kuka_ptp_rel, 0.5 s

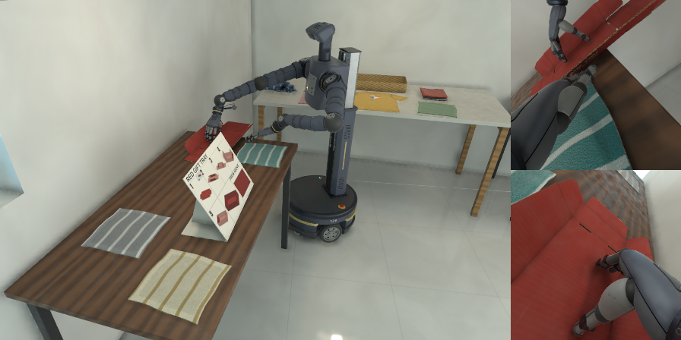R joints 76 -2 -80 26 98 -50 -39, 717 27 801, 1 2 -100, 55 84 2, 96, tips 15 -12 123, 21 102 125, 4 106 125, -12 106 121, -28 104 102. L joints 56 66 -82 125 36 -41 43, 466 178 789, 11 -8 -99, -83 54 -14, 28, tips 56 -104 74, 26 -140 101, 4 -154 102, -18 -144 97, -39 -120 89. Torso joints 618. Base. Camera 920 1997 1703, -19 -85 -50, -97 22 -1

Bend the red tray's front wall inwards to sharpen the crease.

R: PTP_REL {A1 -0.76, A2 -2.17, A3 1.12, A4 -4.63, A5 0.73, A6 0.12, A7 -3.46}
L: PTP_REL {A1 1.56, A2 -0.49, A3 -2.64, A4 -1.12, A5 -0.95, A6 1.21, A7 1.15}
SET_torso({t1 -2.9})
